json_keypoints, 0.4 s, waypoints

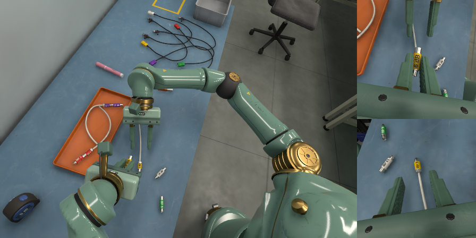R 618 -174 61, -25 69 -68, 94 33 -1, 40. L 622 -80 136, -2 -66 -76, -100 -6 7, 12. Camera 528 77 706, 1 -52 -86, -95 -28 16
{"right": {"points": [647.9, -257.7, 142.6, 590.1, -184.1, 61.7, 646.4, -164.6, 61.2]}, "left": {"points": [623.4, -1.6, 226.8, 605.8, -81.1, 137.3, 637.3, -79.3, 135.1]}}

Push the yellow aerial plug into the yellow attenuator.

{"right": {"points": [645.9, -252.5, 138.7, 591.0, -177.9, 57.8, 641.6, -160.4, 57.4]}, "left": {"points": [627.9, 0.3, 226.2, 616.5, -79.2, 136.5, 636.5, -77.7, 134.9]}}
